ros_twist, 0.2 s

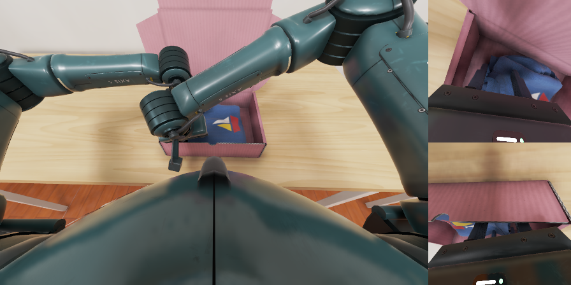R 372 68 817, 47 -7 -88, -12 98 -14, 51. L 481 71 818, 37 -5 -93, 14 -98 11, 51. Base. Head 0 55. Camera 101 0 1167, 57 0 -82, 0 -100 0

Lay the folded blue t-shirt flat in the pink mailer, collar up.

right_twist: {linear: {x: 0.000, y: 0.014, z: 0.002}, angular: {x: 0.06, y: 0.00, z: 0.00}}
right_gripper: {position: 0.061}
left_twist: {linear: {x: 0.000, y: 0.013, z: 0.000}, angular: {x: 0.06, y: 0.00, z: 0.00}}
left_gripper: {position: 0.061}
cmd_vel: {linear: {x: 0.000, y: 0.000}, angular: {z: 0.00}}
head: {pan: 0.00, tilt: 0.00}
